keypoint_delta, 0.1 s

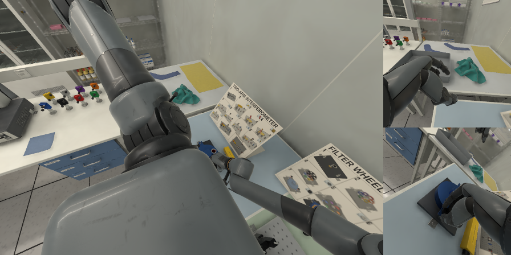R 131 700 259, -1 100 0, -56 0 83, 16, tips 17 31 123, 25 63 125, 6 63 125, -13 40 67. L -111 534 583, 46 76 45, 69 1 -72, 37, tips 17 -9 124, 27 -83 125, 6 -44 75, -13 -40 66. Base. Head 66 53. Camera 759, 0 79 61, 100 0 0

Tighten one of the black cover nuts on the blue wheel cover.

R501500500491500513509500488t502514496i499492497m500492497r500500498 L500500500503501497497500504t500500500i500499500m500500500r500499499 B500500500
